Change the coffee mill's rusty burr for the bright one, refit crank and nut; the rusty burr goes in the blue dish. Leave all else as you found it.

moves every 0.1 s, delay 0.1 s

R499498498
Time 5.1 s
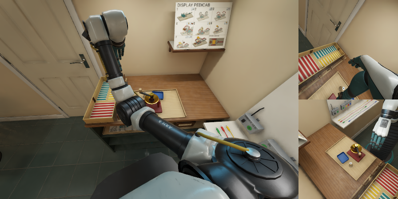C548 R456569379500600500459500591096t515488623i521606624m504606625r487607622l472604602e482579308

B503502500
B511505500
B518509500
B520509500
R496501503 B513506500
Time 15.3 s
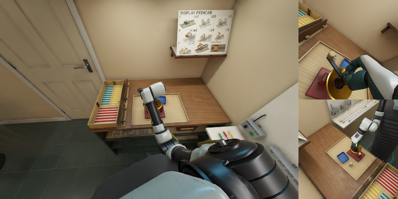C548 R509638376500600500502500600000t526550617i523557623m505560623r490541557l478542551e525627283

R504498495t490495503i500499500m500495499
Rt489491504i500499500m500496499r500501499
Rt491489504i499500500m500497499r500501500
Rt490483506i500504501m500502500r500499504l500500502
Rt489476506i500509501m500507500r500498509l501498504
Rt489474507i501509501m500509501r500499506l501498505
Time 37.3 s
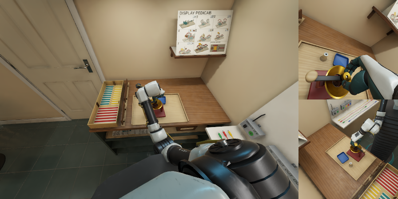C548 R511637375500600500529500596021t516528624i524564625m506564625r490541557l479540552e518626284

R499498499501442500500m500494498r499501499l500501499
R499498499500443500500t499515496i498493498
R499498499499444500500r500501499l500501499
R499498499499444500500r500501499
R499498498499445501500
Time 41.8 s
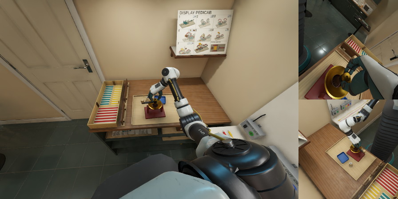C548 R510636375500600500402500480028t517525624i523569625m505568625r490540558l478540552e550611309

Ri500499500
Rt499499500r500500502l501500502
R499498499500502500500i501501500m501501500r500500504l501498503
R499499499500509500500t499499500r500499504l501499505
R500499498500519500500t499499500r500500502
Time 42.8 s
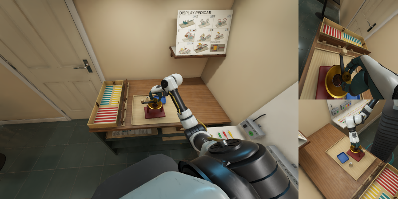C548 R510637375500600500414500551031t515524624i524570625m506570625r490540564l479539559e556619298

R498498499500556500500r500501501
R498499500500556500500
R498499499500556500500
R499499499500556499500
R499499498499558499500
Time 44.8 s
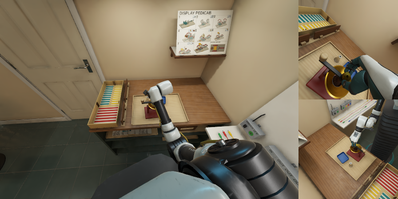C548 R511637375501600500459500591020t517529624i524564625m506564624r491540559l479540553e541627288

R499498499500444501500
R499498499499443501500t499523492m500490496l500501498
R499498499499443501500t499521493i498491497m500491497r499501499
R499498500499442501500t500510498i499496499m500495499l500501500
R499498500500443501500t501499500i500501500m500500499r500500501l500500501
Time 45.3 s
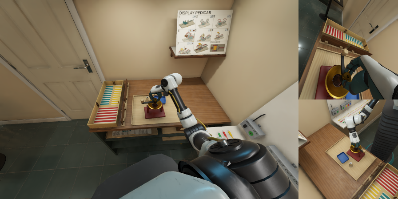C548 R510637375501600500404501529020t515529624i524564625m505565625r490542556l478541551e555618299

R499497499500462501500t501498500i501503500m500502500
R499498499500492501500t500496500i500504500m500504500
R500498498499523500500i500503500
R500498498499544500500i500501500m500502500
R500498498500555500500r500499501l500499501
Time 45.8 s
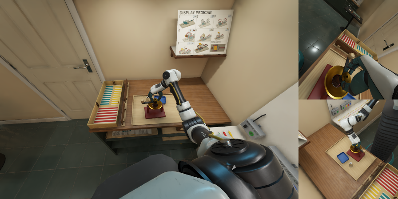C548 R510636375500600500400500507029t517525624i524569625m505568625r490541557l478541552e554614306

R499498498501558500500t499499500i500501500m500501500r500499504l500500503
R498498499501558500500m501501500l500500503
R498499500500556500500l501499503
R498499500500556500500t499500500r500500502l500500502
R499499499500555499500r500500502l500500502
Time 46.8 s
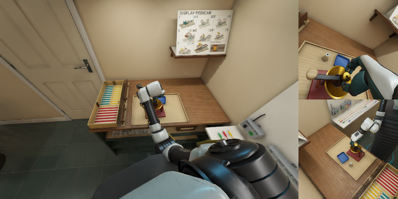C548 R511636375499600500550501586031t515524624i524570625m506569625r491540565l478540558e516625285

R498498499499558499500
R498498499499547498500i500496500m500496500
R499497499500526499500i499500500m499500500
R500498498500508499500t501512497i499496499m500496498r499500498l500501498
R500498498t503523492i499491497m500491496r500500497l500500497
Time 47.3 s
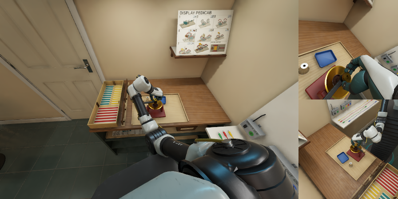C548 R511636375500600501591500541025t514527625i523566625m506566625r491540566l479539560e508618293

Rt503527490i499488496m500489495
R500498499500499500500m499490496r500500497l501500497
R500498499500492500500t503526490i498488496m499488496r500500497
R500498499500482500500l501501498
R500498499500465500500r500500497l500500498
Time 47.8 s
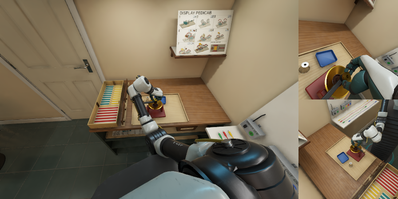C548 R511636375500600500588500547020t515529624i524565624m506564624r490540561l479539555e509618292

R500498499500452500500
R500498499500444500500r500500497l500500498
R500498500500442500500
R500498500500441500500
R499498500500441500500t500526490m500490496r499501499l500501499
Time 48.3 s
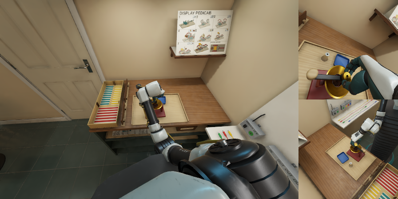C548 R511636375500600500524500597020t517529624i524565624m505564624r491540558l479540553e519626284

R499498500500442500500
R499498499500443501500
R499498499500444501500t500525491r500501499l500501499
R499498499500444501500
R499498499500444500500
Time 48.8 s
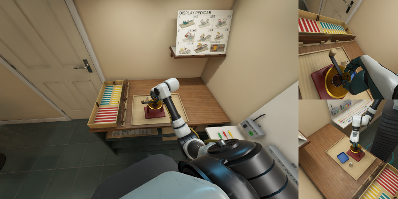C548 R510636375501600500433500575020t516529624i524565624m506564624r490541557l478541552e547625290

R499498499499443501500t500522492i498490497m500491496r500501499
R499498499499442501500t500509498i499496499m500496499r500501500
R499498499499444501500t500499500i500501500m500501500r500499500
Rt500497500i500503500m500503500r500499501
R499498498500496500500t500497500i500504500m500504500
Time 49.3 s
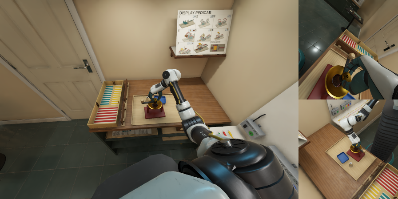C548 R510636375500600500401500490023t516527624i524566625m505565625r490541556l478541551e553613306

R499498498500526500500i500503500m500503500
R500498498500545500500t500499500i500499500m500501500
R500498498500555500500i500498500
R499498499501558500500t500498500i500499500r500500501l500499501
R498498499501558500500i500501500m500501500r500500503
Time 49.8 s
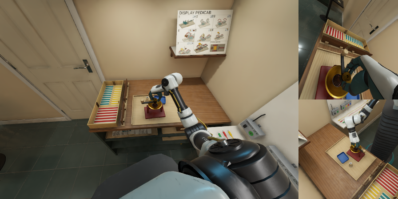C548 R510636375500600499411500545028t516525624i524567625m505568624r490541557l478541551e556618299

R498499500501557500500t500499500l500499501
R499499500500555499500r500500503l500500502
R499499499500555499500i500501500r500500504l501499505
R499498499500556499500t499500500i500501501m501501501
R499499499500558499500r500501503l500500503
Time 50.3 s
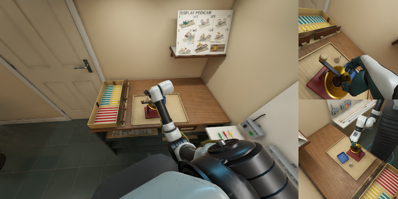C548 R511636375499600500486500599030t516524624i524569625m505569625r490541562l478540555e535628286

R499499499500558499500r500500502l500500502
R498499499499558499500t500501500i500498500m500499500r500499503l500499503
R498498499499557499500t500505500i500494500m500495500l501499502
R499498499499558499500m500495500
R499498499500540498500t500504500m500495500
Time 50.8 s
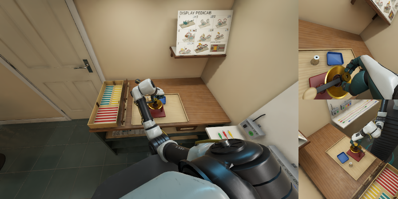C548 R511636375499600500575501567026t515526624i524566626m506567625r490540566l479539559e512623287

R499498499500510499500t501504499i499497499m500498499
R499498498500479500500t502515496i499492497m500494497r500500498l500501498
R500498498500457500500t503520494i498490497m500491496r500500497l501500497
R500498498500446500500
R500497499500443500500t501519494i498490497r500500497l501500497
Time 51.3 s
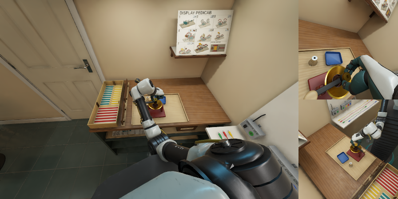C548 R511636375500600500565500576021t516528624i524564625m506564625r490540564l479539557e511622288

R500497499500441500500t500521493i499487496m499490496r500500497
R499497499501441500500t500523492i498486496m499489496l500500498
R499497499501442500500t500526490i498485495m499488495r500500497l500500498
R499497499501443500500l500500498
R499497499500444500500t500523492i498487496m500490496r500500497l500501498
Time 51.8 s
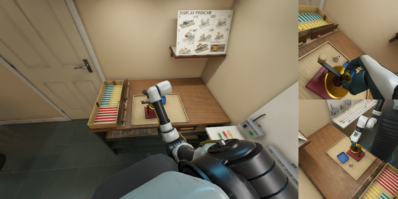C548 R511636375501600500473500596020t516529624i524564625m506564625r491540560l479539554e533628285

R499497499500444501500t500521493i498488496m500491497r499501498
R499497499499444501500t500517495i498490497m500493497l500501499
R500497499499443501500t499514496i499492498m500495498r500501499l500501499
R499497499499442500500t500508498i499495499m500497499
R500497499499441500500t500501500i500499500m500499500r500499500l500499500
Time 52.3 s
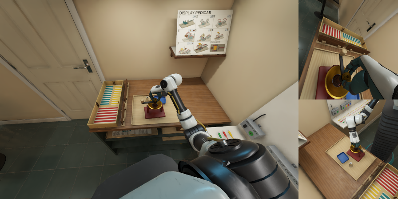C548 R510636375501600500406501534021t515529624i524564626m506565625r490541557l479541552e555619298

R499497499500451501500t500498500i500502500m500501500l500499501
R499497499500472501500t500497500i500504500m500504500
R499498498500490501500t500496500i500504500m500505500
R500498498i500503500m500503500
hold
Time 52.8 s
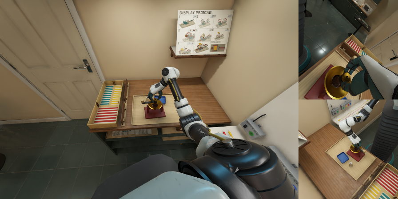C548 R510636375500600500402500480030t516524624i524568626m505569625r490540558l478540552e550611309

Ri500501500r500500502l501500502
Rm501501500r500500505l501499504
R499498499500504500500t499500500r500501505l500499503
R499498499500511499500r500500503
R500499499500524499500r500500502l500500502
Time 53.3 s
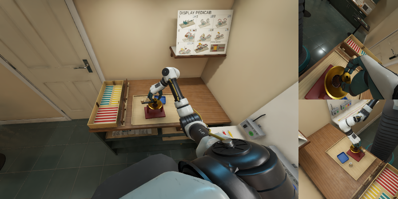C548 R510636375500600500401500483032t515523624i524570626m506570625r490540562l478539556e550611309

R500500499500541500500t500501500r500500502
R500499498500552500500r500500502
R499498498501557500500r500500502l501500502
R498498498501557500500
R498498499501556500500
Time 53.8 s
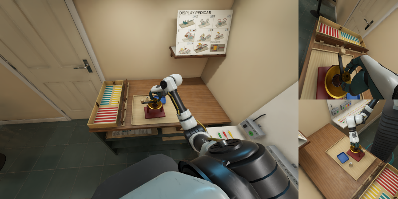C548 R510636375500600500417500556031t515524624i524570626m506570625r490540565l479539558e555620297

R498499499500556500500l500500501
R499499499500555500500
R499500499500556499500
R499499499499557499500
R498499499499558499500
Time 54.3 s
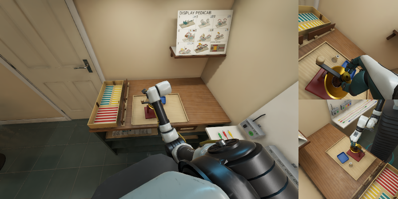C548 R511636375499600500498499600031t515524624i524570626m506570625r490540566l479539560e532628285

R498498499499558499500
R498499499500558499500t500505500i500494499m500495500
R499499499500558499500
R499498499499549499500t500505500i500495500m500495500
R499497499499522499500t500504499i499499500m500499499r500501500
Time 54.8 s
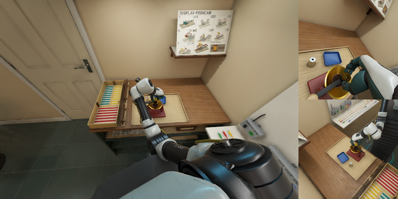C548 R511636375499600501582500557024t515526625i524565625m506566625r490540566l479539560e511622289

R499498499499492499500t502515495i499495498m500495497r500501498l500501498
R499499498500464500500t503524492i498490497m499491496r500500497l501500497
R500498498500449500500t503518494i499492497m499493497r500500497l501500497
R500497499501443500500t502518495i499491498m500492498r500500497l501500497
R500498499500442500500t501520494i499489497m500491497r500500497
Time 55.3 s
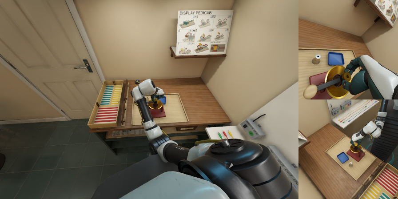C548 R511636375500600500556500583021t517529624i524564625m506565624r490540563l479539557e513623287

R500498500500441500500t500523492i498488496m500490496r500500497l500500498
R500498500500442500500t500526491i498487496m500489496r500500497l500500498
R499497499501443500500m500490496l500500498
R499497499500443501500i498488496r500501497l500501498
R499498500500444501500t500524491i498489496l500501498
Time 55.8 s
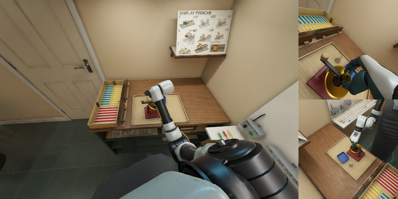C548 R510636375501600500463500593020t516529624i524563625m506564625r491540559l479540553e536628287

R499498500499443501500t500519494i498491497m500493497
R499498499500443500500t499517495i498492498m500494498r499501499l500501499
R499498500499442500500t499513496i499494498m500495498
R499498500499442501500t500504499i500498499m500498499r500501500
R499497500499447501500t500499500i500501500m500501500r501499501l500499501
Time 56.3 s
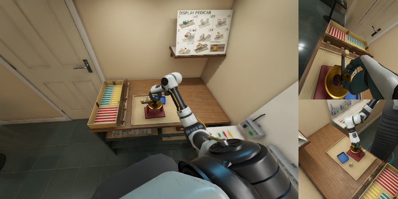C548 R510636375501600501402501522021t516528624i524564625m506565625r490541557l478541551e555618300

R499497500500472501500t500497500i500503500m500503500
R499498499499502501500t499496500i500504500m500504500
R500498498499531500500m500503500
R501498497500548500500m500501500
R500498498500556500500m500501500r500500502l501500502
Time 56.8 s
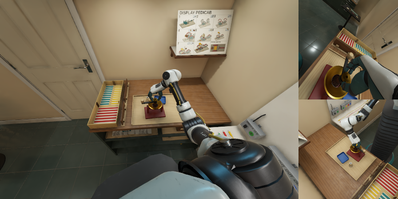C548 R510636375500600500401500513030t516524624i524569625m506569625r491540558l478540552e554614305

R499499498500557500500i500501500r499500504l500500502
R498499499500557500500r499499504l500499505
R498499499501557500500r499501504
R498498500500556500500t499500500r500500504l501499504
R499499499500556499500r500501503
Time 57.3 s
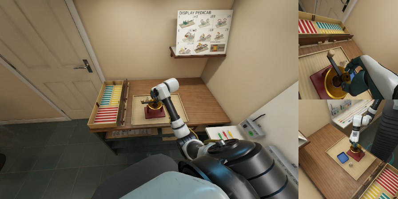C548 R510636375499600501454499589031t516523624i524570625m506570625r490540563l478539557e546626290

R499499499499557499500r500500502l501500502
R499500499499557499500r500500502
R498499499499557499500
R498499499499558498500t500503500i500497500m500498500
R498499499499559499500t500505500i500496500m500496500
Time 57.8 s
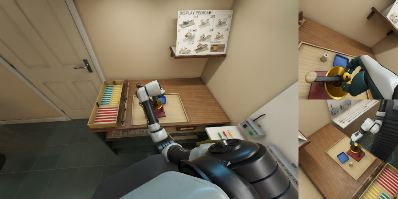C548 R511636375499600500546500589031t515523624i524570625m506570625r490540566l479539560e518626284

R498499499499558499500
R499498499500540499500t500499500i499496500m500496500
R499497499500519499500t501505499i499499500m500499500r500500499
Rt502516496i499494499m500495498r500500497l500500498
Rt502519495i499494498m500494498
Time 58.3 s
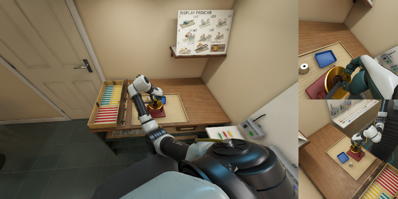C548 R511636375500600501591500541024t515526624i523565625m506566625r490540566l479539560e508618293

Rm500494497r500500497l501500497
R500498499500497500500t502517494i499493497m499493497r500500497
R500498499500490500500t502519494i499490497m499491496r500500497l501501497
R500498499500478500500m499491497r500500497
R500498499500461500500t501520494m500491497r500500497l500500498
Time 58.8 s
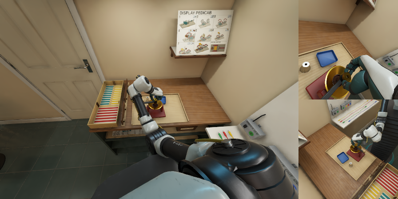C548 R511636375500600500587500549021t516529624i524564625m506565624r490540561l480540555e509618292

R500498498500448500500l500500498
R500498498500442500500t501522493r500501497l500500498
R500498499501442500500t501521493m500491497l500501498
R500498499501442500500
R500498499501442500500r499501499l500501499
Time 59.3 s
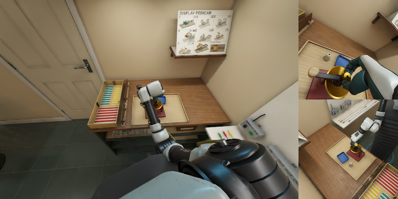C548 R511636375500600500518500598020t516529624i524564625m506564625r491541557l479540552e520626284

R500498500500443500500
R499498500500445500500t499520494r499501499l500501499
R499498500500444500500
R499498500499444501500
R500498500499443501500
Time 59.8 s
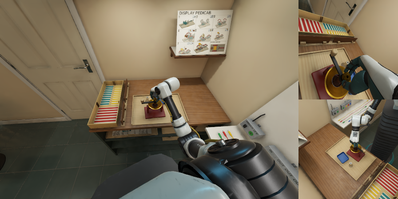C548 R510636375501600501429500571020t516529624i524564625m506564625r490542556l478542551e548625291

R500498500499442501500t499515496i499494498m500494498r500501500
R499498500499442500500t500504499i500498499m500498499
R499498500499449500500t500498500i500501500m500501500r500499500
R499498499499475501500t500496500i500503500m500503500r500499500
R499498499499505501500t499496500i500504500m500504500
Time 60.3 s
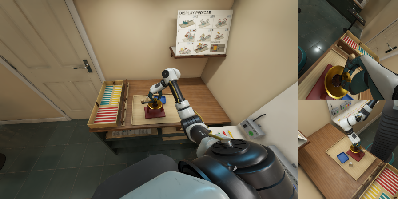C548 R510636375501600501401501488024t517527624i525565625m506565625r490542556l478542551e552613307

R500498498500533500500i500503500
R500498497500549500500i500501500
R500498497500557500500i499501500m500501500r500500503l500499504
R499498498500558500500t499500500r500499503l500499503
R498499500501557500500r500499507l501498506
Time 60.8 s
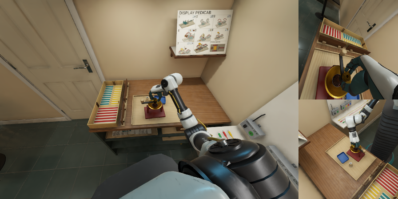C548 R510636375500600500414500551030t516523624i524569625m506569625r490541558l478541553e556619299

R498499500501557500500i500501501l500500503
R498499500500556500500m500501501l500500503
R499499499499556499500r500500502l500500502
R499500499499556499500r500500502
R499499498500557499500r500500502
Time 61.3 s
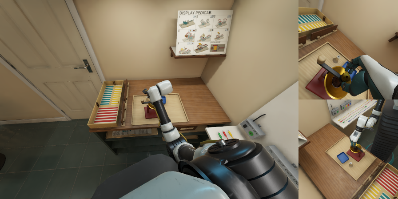C548 R511636375499600500492500600032t515523624i524570626m506570626r490540564l478540558e533628286

R498499499500558499500l501500501
R498499499499558499500t500505500i500494500m500494500l501499501
R498499499499558499500
R498498499499555499500t500505500
R499498499499531499500t500504499i500498499m500499499
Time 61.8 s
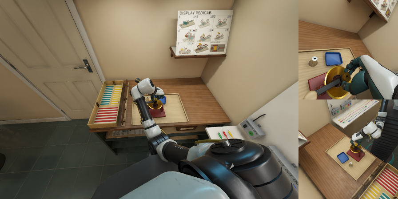C548 R511636375499600501578500562025t515526625i524565626m506566626r490540566l479539559e512622288

R499498499499501499500t501511497i499495498m500495497r500500498l500501498
R500499498500472500500t502519494i498491497m500491496r500500497l501500497
R500498498500453500500t503520493m500491496l501500497
R500498498500444500500t502521493i499490497m500490496r500500497l501500497
R500498499500442499500t500520494r500500497
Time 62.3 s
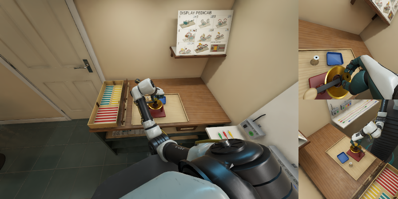C548 R511636375499600500561500579021t517529624i523564625m506564625r490540563l479539556e512623287

R500498499501441500500l500500498
R499497499501441500500m500491497r500500497l500500498
R499497499500442500500
R499498500500443500500r500501497l500501498
R499498500500443500500
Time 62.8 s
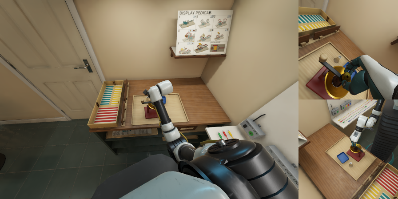C548 R510636375501600500468500595020t516528624i524564625m506564625r490540559l479539553e534628286

R499498499500444501500t499519494i498491498m500492497
R499498499499444501500r500501499l500501499
R500498499499443501500
R500498500499442500500t499516495i499492497m500493497l500501499
R499498500500442500500t499515496i499493498r499501499
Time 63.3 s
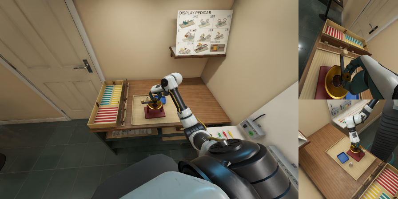C548 R510636375501600500404500528021t516528624i524564626m506564625r490541557l478541551e555618299

R499496500500457501500t499514496m500494498
R499494499499478501500t499515496m500493498r500501499
R499494499r500501499
R499494499500499500500
Rt499513496i499494498m500494497
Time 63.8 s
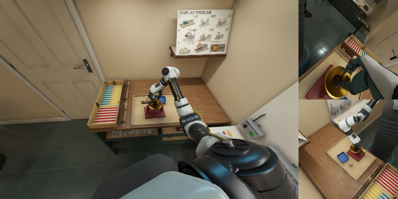C548 R510635375500600500402500480021t516528624i524564626m506565626r490543556l478541551e550611309

R499495499t499511497i499495498m500495498
Rt499509498
R499496499t499506498i499497499m500497498
R499498499t500502500i500499500m500499500
R499500499500502500500t500499500i500502500m500502500
R500500499500507500500t500497500i500504500m500504500
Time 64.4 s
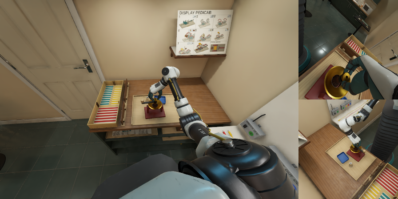C548 R510635375500600500402500480023t516526625i524564625m507565626r490543556l478541551e550611310

R500500499500516500500t500496499i500505500m500505500
R500500499500531500500m500504500
R500499498500544500500t500499500i500503500r500500503l500500502
R500499497500550500500r500499504l500499503
R499498497500552500500r500498507l501498506
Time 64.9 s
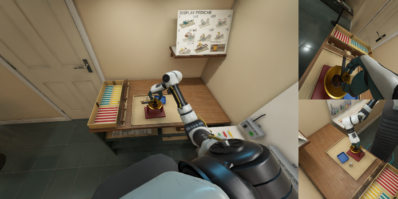C548 R510636375500600500404500527032t516523624i524570625m507570625r490542557l478541552e555616303

R498499498500552500500i499500500
R498499499500552500500r500500504l500500503
R499499499500552500500r500500502l500500502
R499499499500552499500r500500502l500500502
R499500499500552499500
